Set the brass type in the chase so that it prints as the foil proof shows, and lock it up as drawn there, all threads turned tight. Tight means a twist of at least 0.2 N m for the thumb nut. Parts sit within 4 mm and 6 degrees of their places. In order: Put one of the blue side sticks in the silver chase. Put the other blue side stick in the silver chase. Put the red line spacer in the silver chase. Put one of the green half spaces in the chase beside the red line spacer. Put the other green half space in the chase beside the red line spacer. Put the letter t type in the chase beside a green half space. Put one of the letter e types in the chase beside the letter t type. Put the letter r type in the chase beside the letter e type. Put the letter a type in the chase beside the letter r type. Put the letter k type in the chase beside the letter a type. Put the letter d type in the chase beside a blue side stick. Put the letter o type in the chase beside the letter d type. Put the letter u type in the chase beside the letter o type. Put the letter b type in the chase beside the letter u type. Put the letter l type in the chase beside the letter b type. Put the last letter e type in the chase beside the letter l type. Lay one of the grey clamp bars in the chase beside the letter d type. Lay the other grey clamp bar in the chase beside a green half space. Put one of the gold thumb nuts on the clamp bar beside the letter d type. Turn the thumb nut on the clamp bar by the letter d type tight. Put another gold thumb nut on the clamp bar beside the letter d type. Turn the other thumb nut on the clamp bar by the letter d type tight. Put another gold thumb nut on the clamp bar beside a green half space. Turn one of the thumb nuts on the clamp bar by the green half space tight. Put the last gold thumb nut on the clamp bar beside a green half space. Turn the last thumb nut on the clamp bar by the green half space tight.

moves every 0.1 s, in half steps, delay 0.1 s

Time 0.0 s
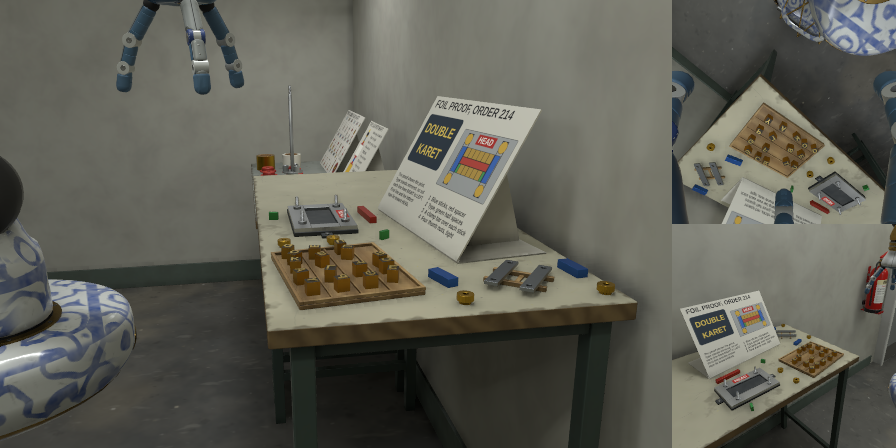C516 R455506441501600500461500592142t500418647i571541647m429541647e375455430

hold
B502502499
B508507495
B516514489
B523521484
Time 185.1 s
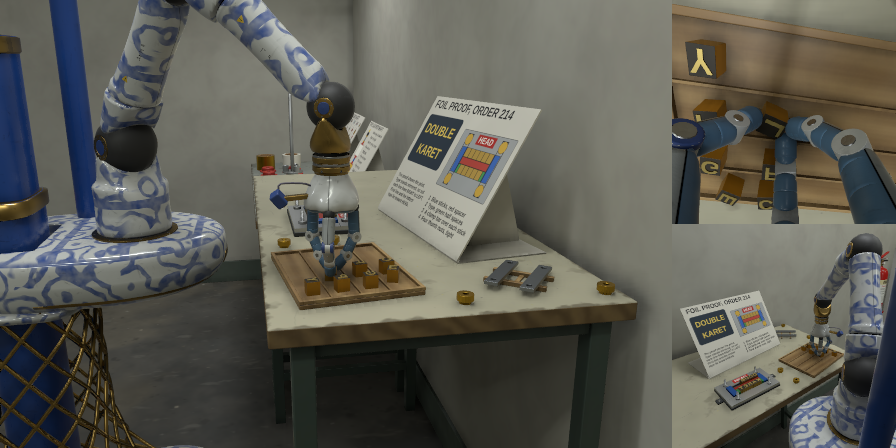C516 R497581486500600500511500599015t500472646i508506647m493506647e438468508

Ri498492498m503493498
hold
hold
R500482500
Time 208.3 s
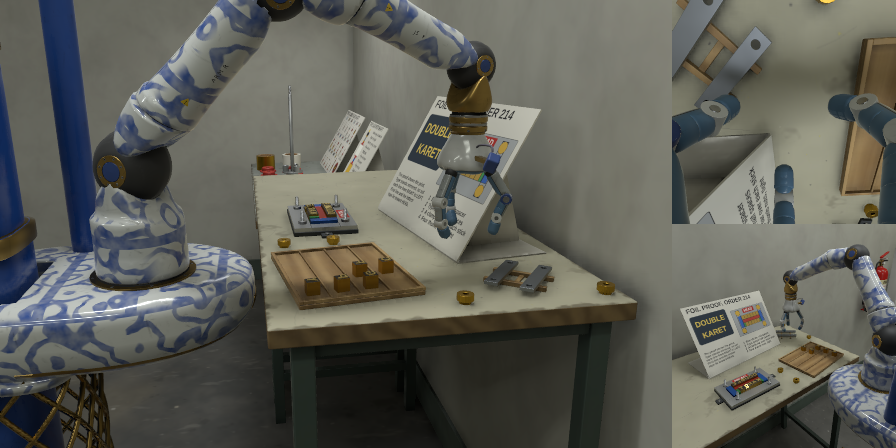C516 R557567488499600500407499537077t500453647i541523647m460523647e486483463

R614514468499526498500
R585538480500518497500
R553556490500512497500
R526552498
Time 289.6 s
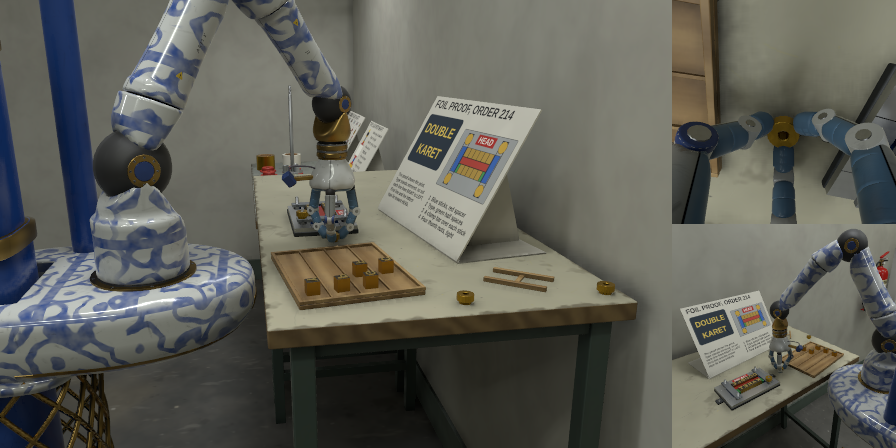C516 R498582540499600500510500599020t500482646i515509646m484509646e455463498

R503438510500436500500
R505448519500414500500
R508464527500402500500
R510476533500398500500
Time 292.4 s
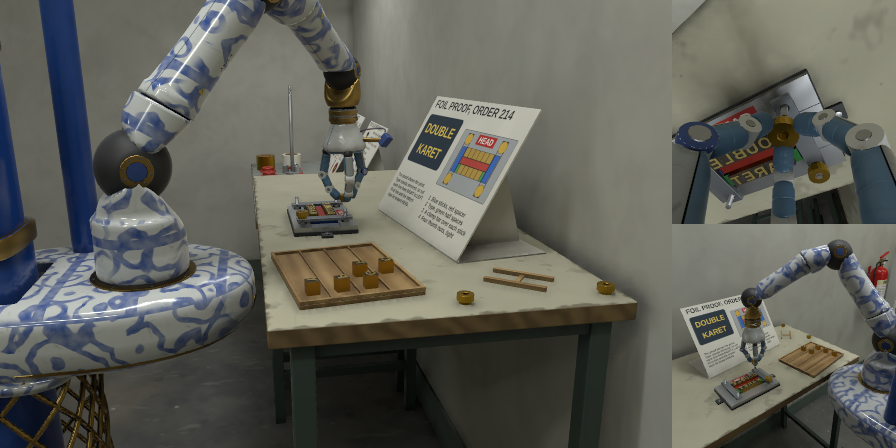C516 R505571566502600501424502435020t500482646i515509646m484509646e469472501

R499510498
R500510500
R500510500
R500510500
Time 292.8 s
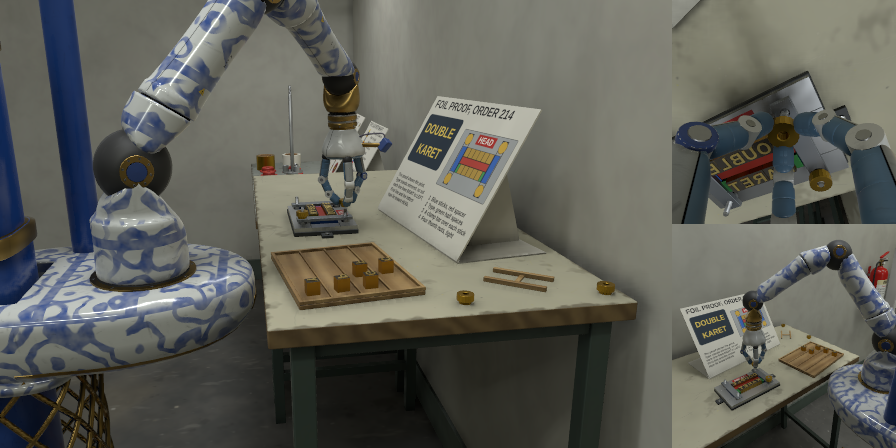C516 R504573566502600502424503435020t500482646i515509646m484509646e470473501

R500510500
R500510500
R500510500
R500508500
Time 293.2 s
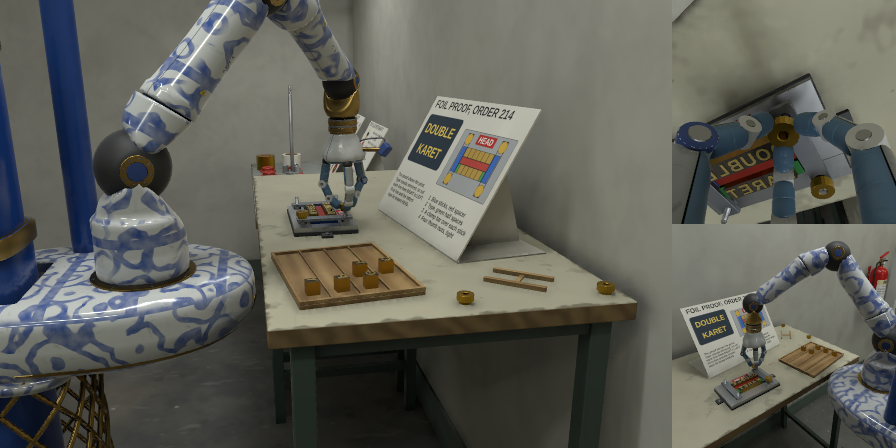C516 R504576566502600502424503435020t500482646i515509646m484509646e471474502

R500506500502500499500
hold
hold
R500500500
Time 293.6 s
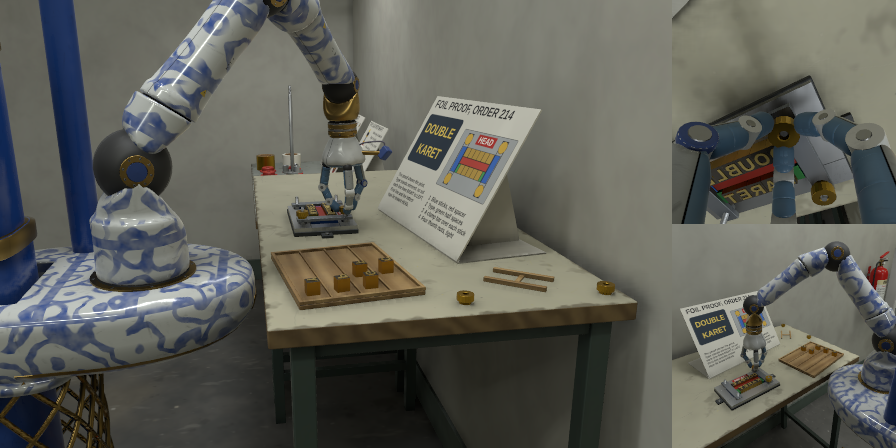C516 R505577566503600503424504435020t500482646i515509646m484509646e471474502

hold
R500500500500504500500
R500500500498516501500
R500500500500534503500
R500500500500556503500
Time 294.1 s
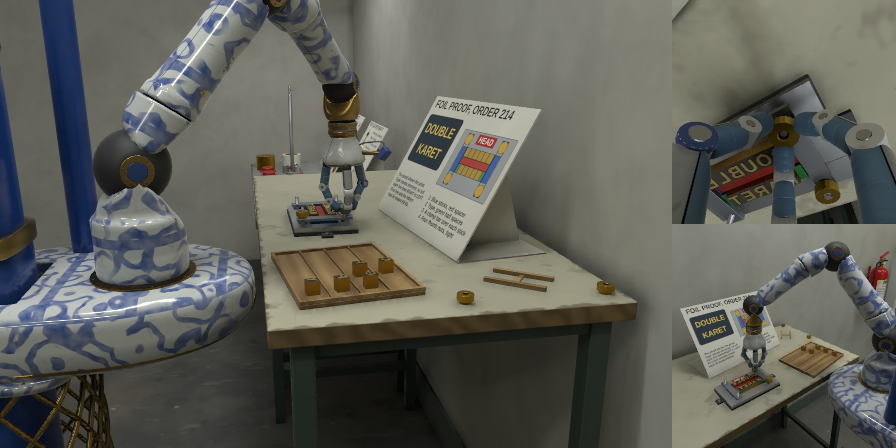C516 R504577566502600502419503442020t500482646i515509646m485509646e470474502

R500500500498576504500
R501500502497596502500
R501500502497608502500i487496494
R500500500498614501500
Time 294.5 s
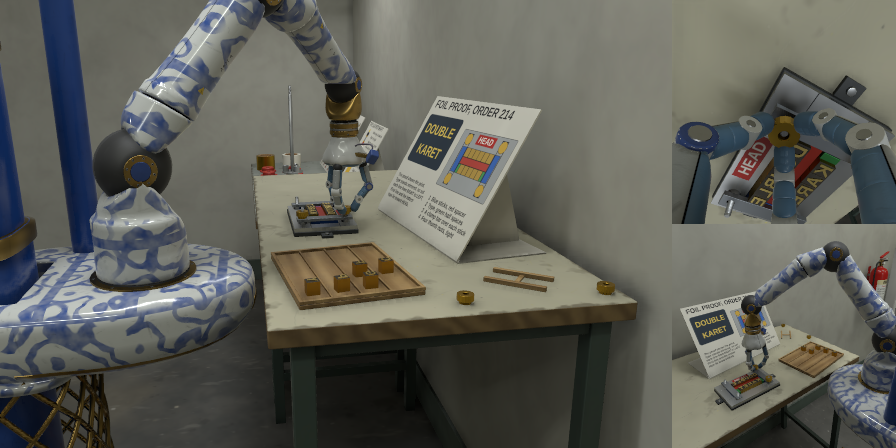C516 R505577566500600500400500508020t500482646i516509646m485509646e467473506

R500500500500616500500
R500500500500616500500e473494523
R500500500500614500500
R501500502499616498500
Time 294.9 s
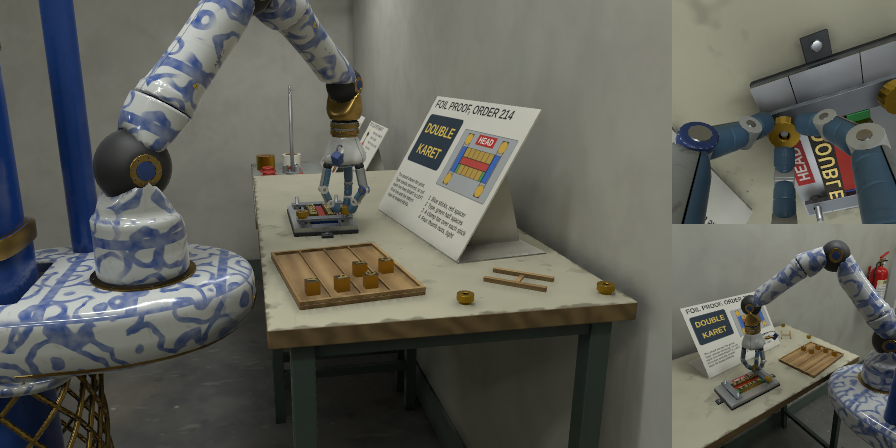C516 R504577566500600500440500580020t500482646i515509646m485509646e462472510

R501500502499614498500
R501500502500614500500
R500500500500616500500
R500500500500616500500
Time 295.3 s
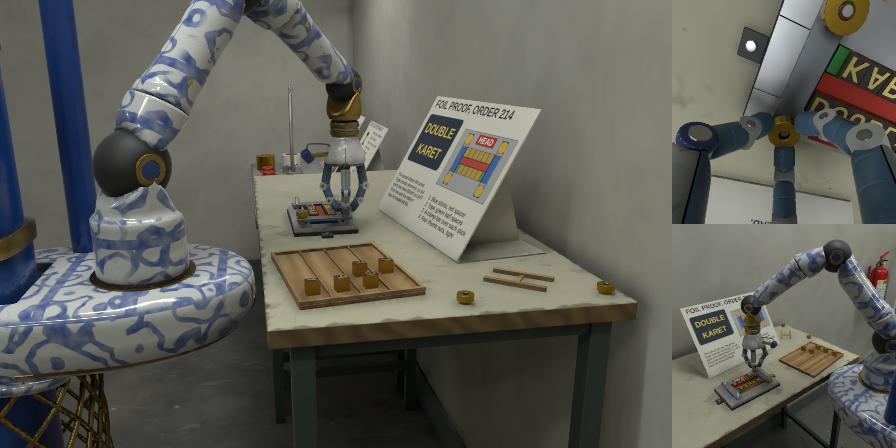C516 R504577566500600500520500598020t500482646i515509646m485509646e458472514

R501500502499614498500
R503500500499616498500
R502500499500614500500
R502500499500616500500
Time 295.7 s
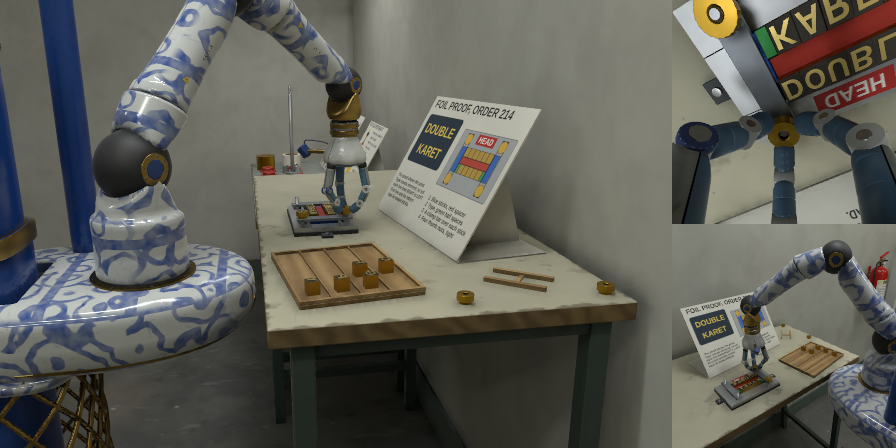C516 R504577566500600500586500551020t500482646i515509646m485509646e454472518

R502500499500616500500
R502500499499614498500
R502500499499614498500e473506523
R502500499499614498500
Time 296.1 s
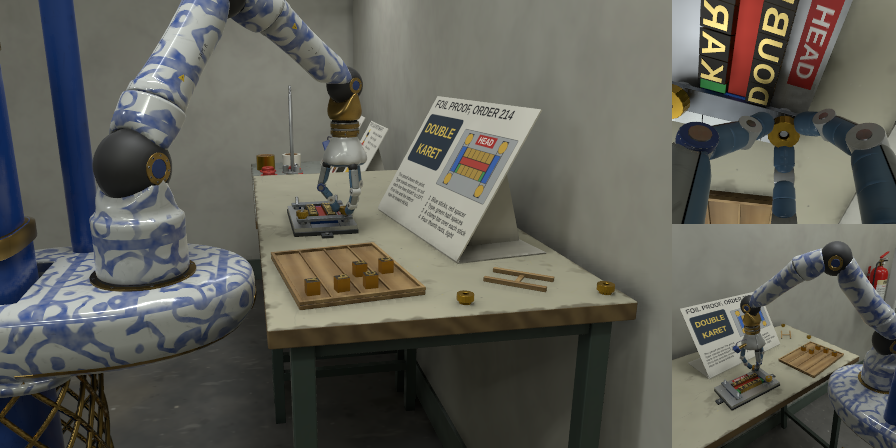C516 R504577566500600500598500479020t500482646i515509646m485509646e451473521

R500500500499616498500
R500500500500616500500
R500500500500614500500t500510495i487497494
R502500499499614498500
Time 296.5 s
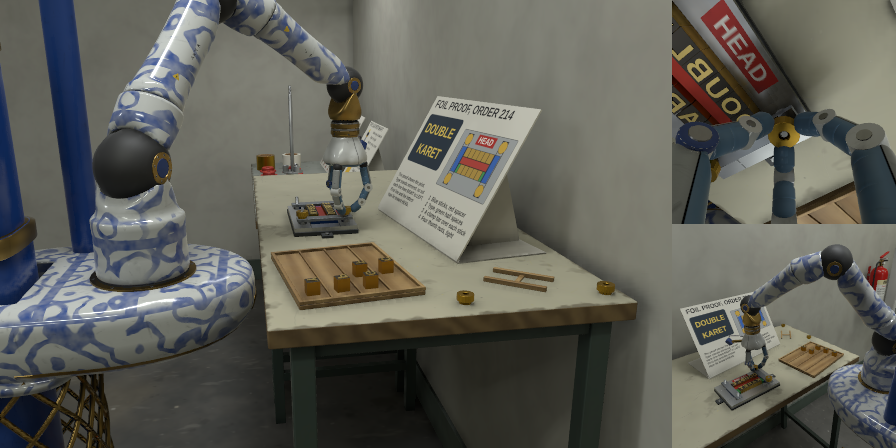C516 R505577566499600500540500408020t500482646i515509646m485509646e446475526

R500500500499614498500
R499498498499614498500
R499498498499598498500
R500498500499556498500
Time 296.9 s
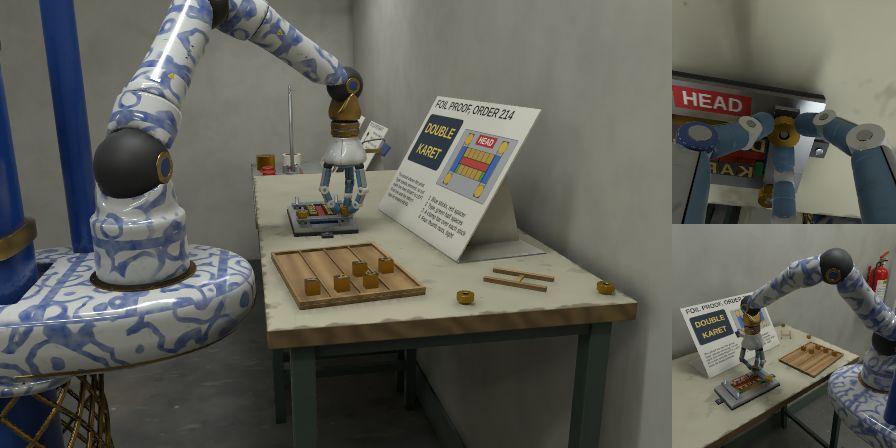C516 R505577566500600500469500405020t500483646i515510646m484509647e442477530

hold
hold
R500498500500498500500t500508497i489496496m512492494
R500500500501496502500t500503499i496498499m505497498
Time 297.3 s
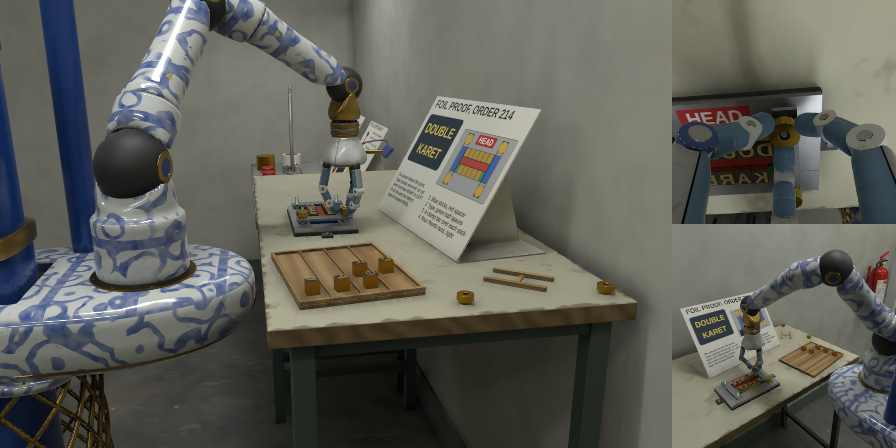C516 R505577566500600500455500410020t500483646i515510646m484509647e441477531

R499500498501492502500t500499500i501500500m499500500
R499500498500484500500t500499500m499501500
R500500500500468500500t500498500i501501500m499501500
R500500500500448500500t500498500i502501500m499501500
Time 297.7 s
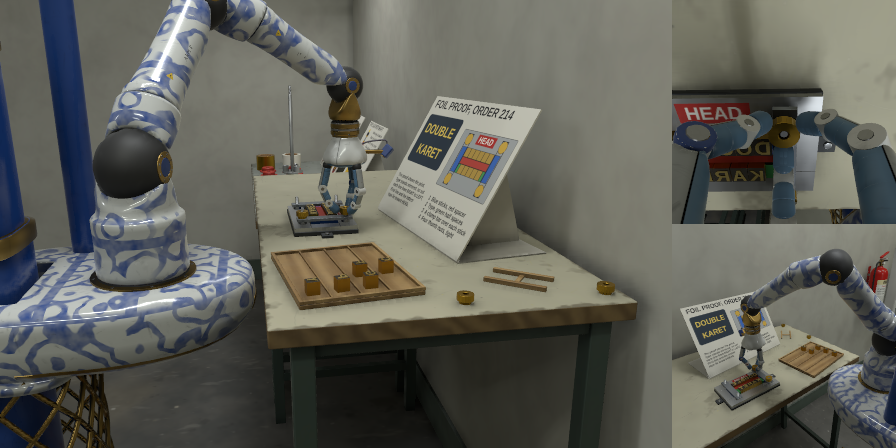C516 R505577566500600500467500405024t500480646i516511646m482510647e442477530

R500500500500422500500t500497500i503502500m498502500
R499498498500400500500t500498499e513490485
R500498500500388500500t500499500m497502500
R500500500501386502500t500499500i502500500
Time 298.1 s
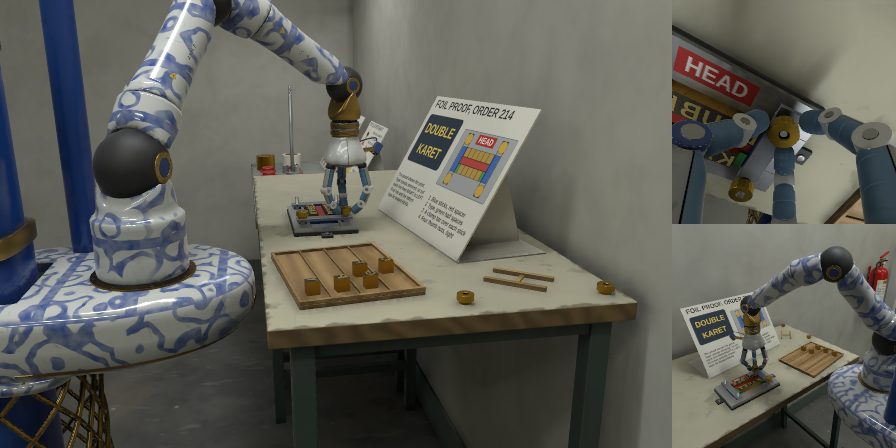C516 R504577566500600499534499406029t500478646i519512646m480512647e445475527

R502500499501388502500
R502498499501388502500t500498500
R500498500500388500500i501500500
R500498500500386500500
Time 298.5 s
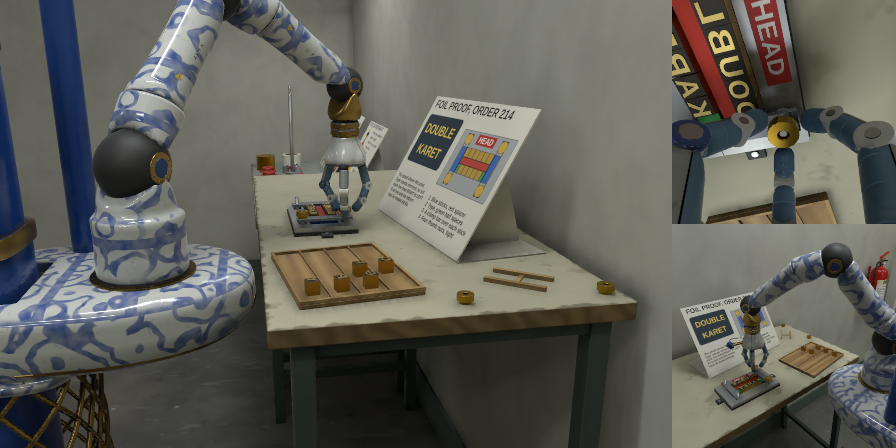C516 R505577566500600500592500461032t500476646i520512646m479513647e450473522

R499500498501386502500
R500500500501388502500
R500500500501388502500
R500500500501388502500
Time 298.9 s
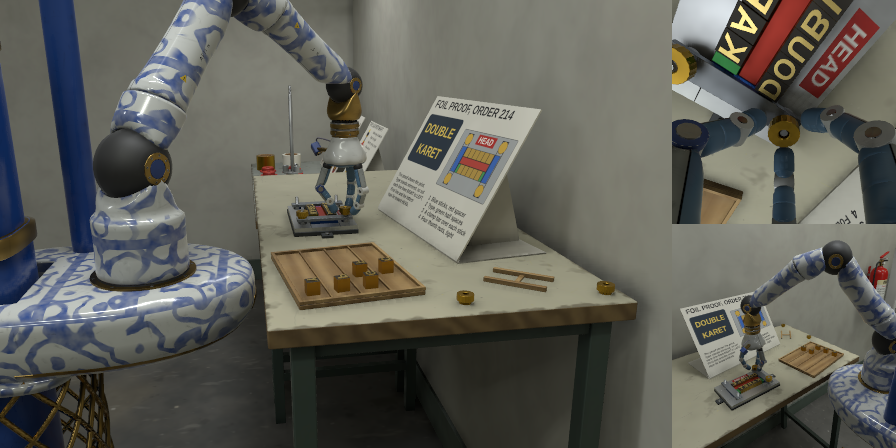C516 R505577566500600500591500542033t500476646i521512646m479513647e454472518

R500500500500388500500
R500498500500388500500e513500487
R500498500500386500500
R500500500501388502500
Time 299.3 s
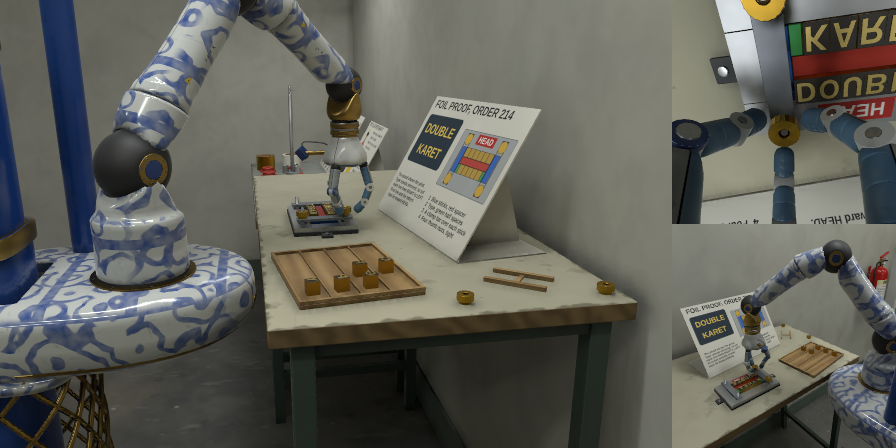C516 R505577566501600500530500595033t500476646i521512646m479513647e457472515

R500500500500388503500
R500500500498386501500
R500500500500388500500
R499500498501388502500
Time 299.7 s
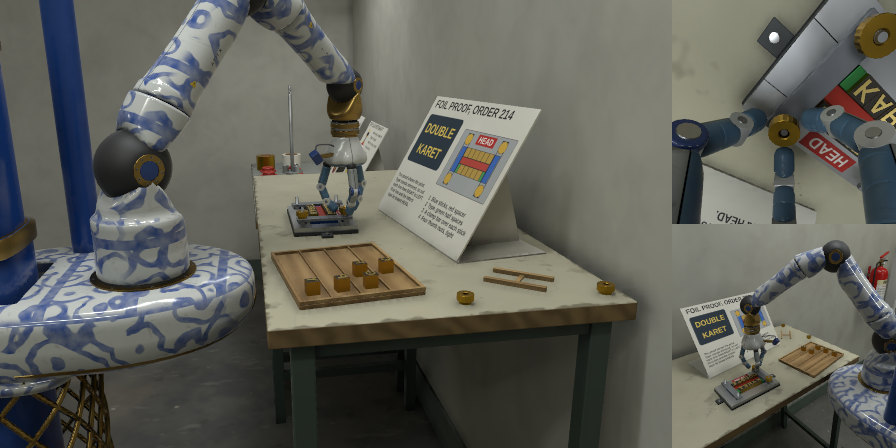C516 R505577566500600500451500587033t500476646i521512646m479513647e462472511

R499500498501388502500
R500500500500386500500
R500500500500386500500
R500500500501388502500
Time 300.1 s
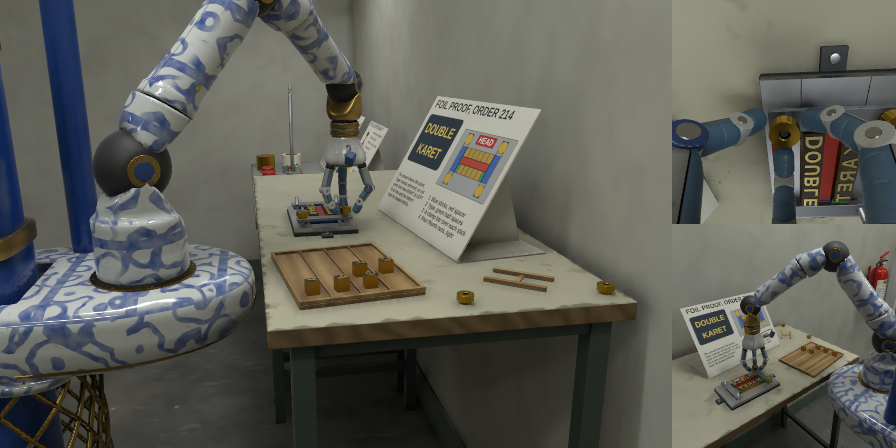C516 R505577566500600500405500532033t500476646i521512646m479513647e466473508

R500500500501388502500e518504484
R500498500500394500500
R500498500500432500500
hold
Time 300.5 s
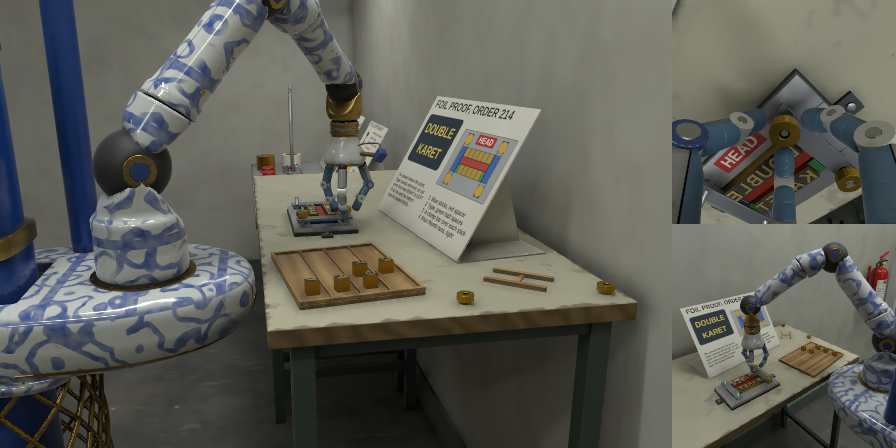C516 R505577566500600500411500454033t500476646i521512646m479513647e470474504

hold
hold
R499500498500504500500t500503500i496498500m505497499
R499500498500508500500
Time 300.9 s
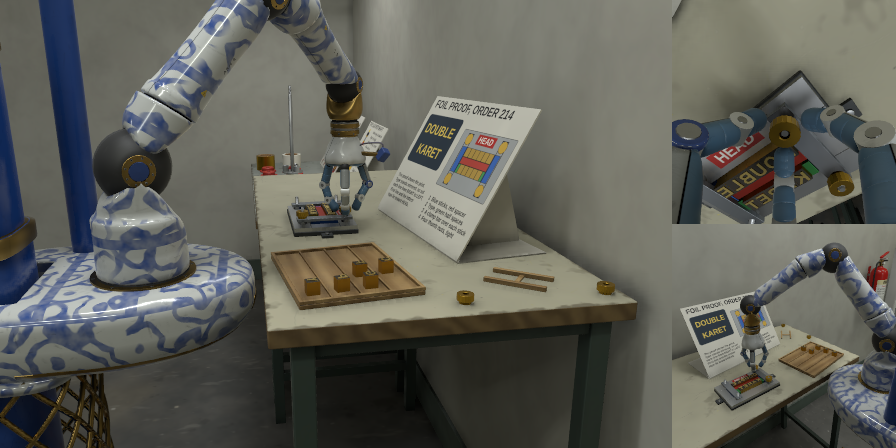C516 R505577566500600500411500454033t500476646i521512646m479513647e471474504

R500500500500518500500t500503500i496498500m505497499
R500500500500528500500t500503501i496498500m504497500
R500500500500544500500t500503501i496498500m501499500
R500500500500562500500t500504500i496497500m499500500
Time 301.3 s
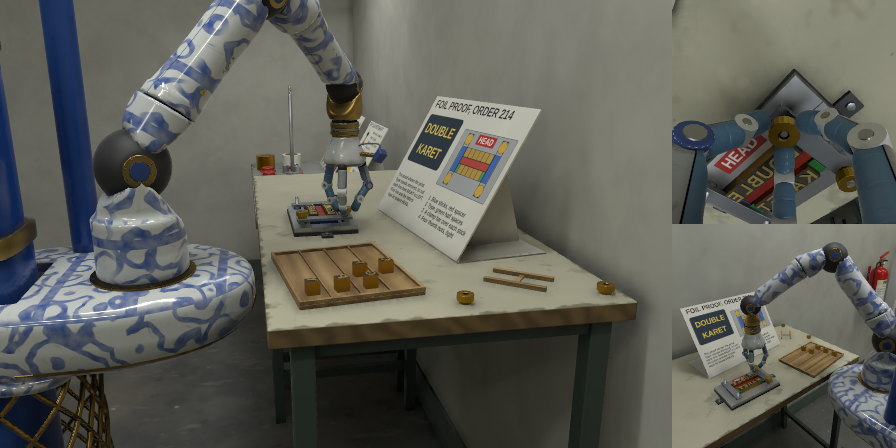C516 R504577566500600500404500473023t500480647i517509647m483510647e469474505

R500500500502588499500t500505500i500501500
R498500501500606497500t500502499i496499498m503498498
R498500501499618498500t500505498i490497496m510494496
R501500502500622500500t500509495i485493492m515491493
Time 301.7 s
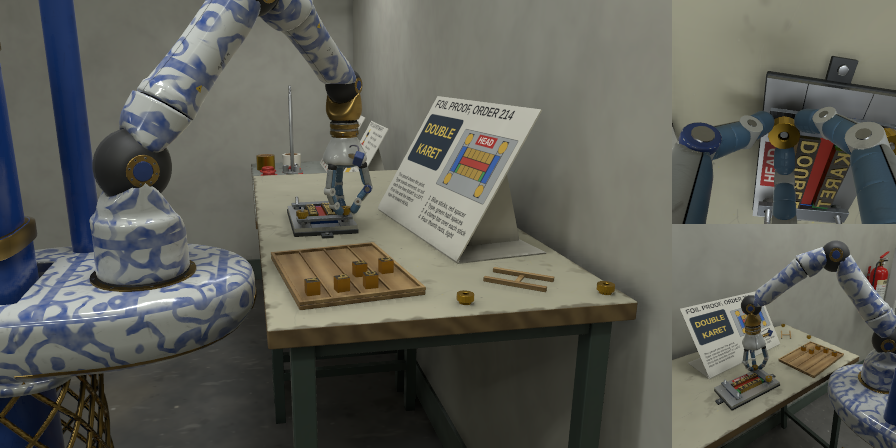C516 R504577566501600500406501534022t500482647i517508647m483510646e466473507

R501498502500622500500t500511495i483493492m515491493
R500498500500622500500
R500498500500620500500m513491493
R500498500500620500500e474498522
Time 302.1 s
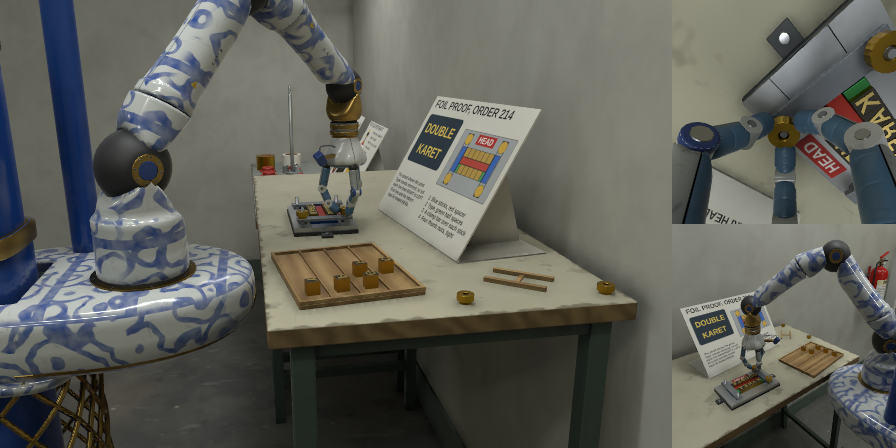C516 R504577566500600500467500595020t500483646i516508647m485510646e462472511

R502498499500620500500
R502498499499622498500
R502498499499620498500
R502498499500620500500
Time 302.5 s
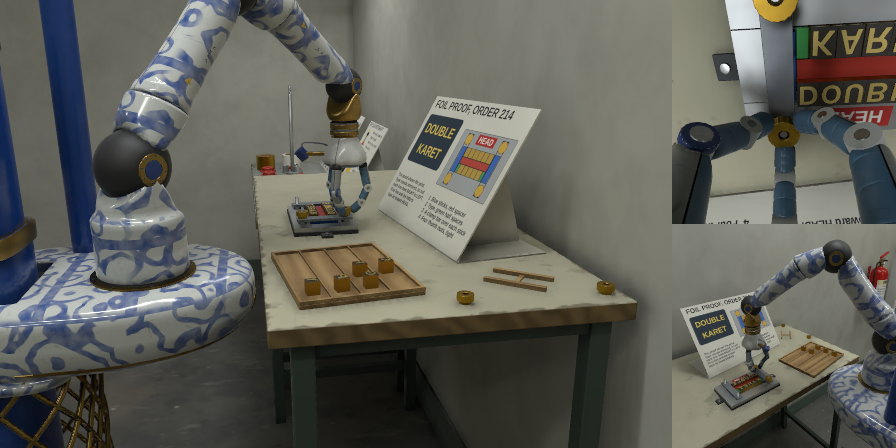C516 R504577566500600500561500579020t500482646i516508647m485510646e456472516

R502498499500620500500
R502498499500622500500i483495491
R500498500499622498500
R500498500499618498500
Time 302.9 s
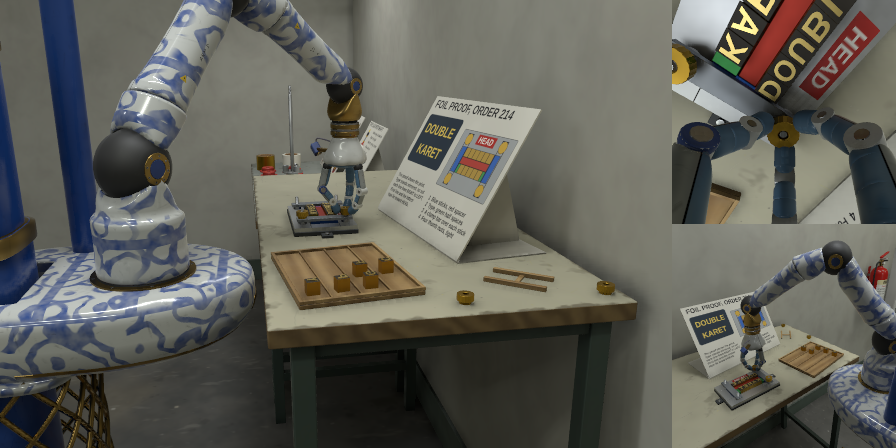C516 R505577566500600500599500513020t500482646i516508647m485510646e453472519

R499498498500620500500
R500498497500620500500e474508525
R499500498500622500500
R499498498499620498500
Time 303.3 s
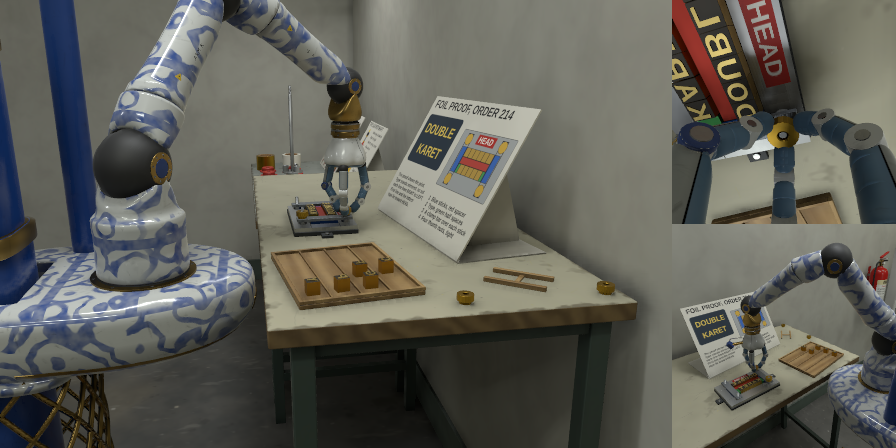C516 R505577566500600500565500424020t500482646i515508646m484509646e447474525

R499498498499620498500
R500500500500622500500
R500498500500620500500
R500498500498612501500
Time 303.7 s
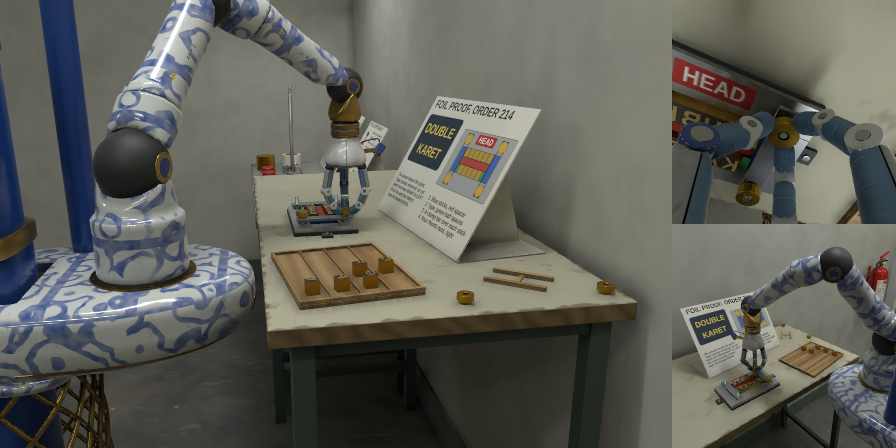C516 R505577566500600500482500402020t500483646i515509646m484509646e442476530

R498498501499570498500
R500498500499526498500i485493493m514492493
hold
Rt500508496i487494494m512493494
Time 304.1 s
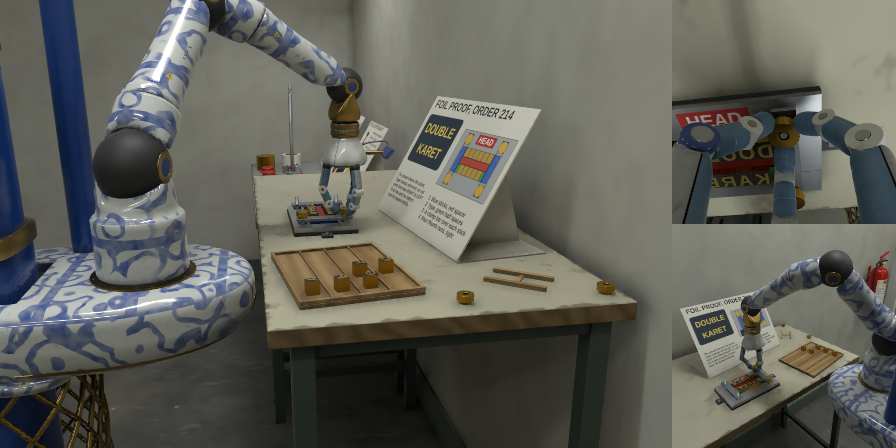C516 R505577566500600500452500412020t500483646i515509647m484510647e441478532

Rt500505498i491496496m508496497
R500498500500498500500t500502499i497499499m503499499
R500498500500496500500t500499500i500501500m499500500
R499500498500490500500t500499500i501501500m499500500
R499500498500484500500t500498500i501501500m499501500
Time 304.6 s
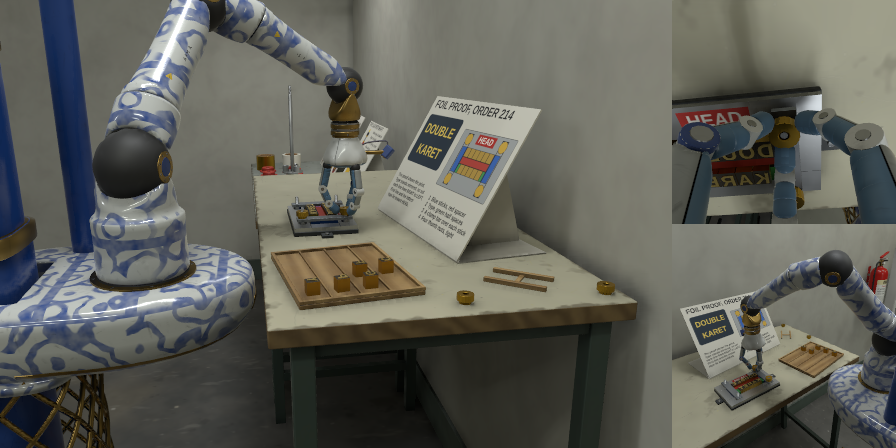C516 R505577566500600500454500411022t500482647i516509647m483511647e441478532

R500500500500468500500t500498499i502501499m498501499
R498500501501450502500t500495499i504502499m496502499
R500500500501422502500t500496500m497501500
R499498498500400500500m498501500
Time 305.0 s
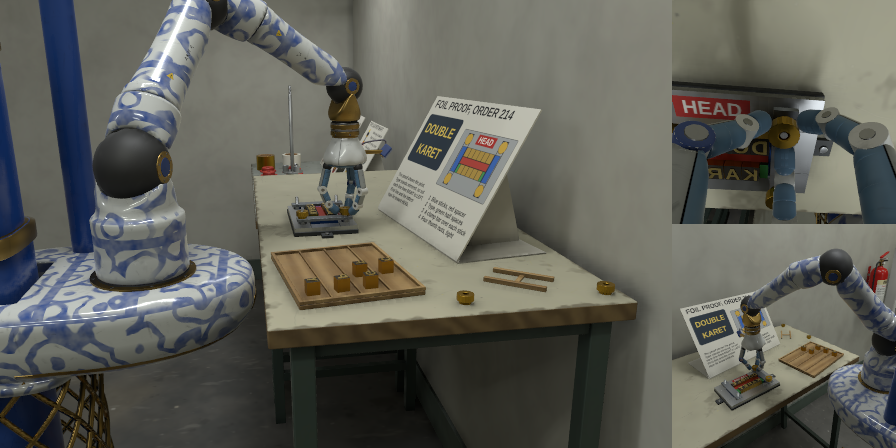C516 R504578566500600500482500402029t500478646i519511646m480512646e443476529

R500498500500390500500
R500500500501388502500
R500500500501386502500e517492482
R499500498500388500500
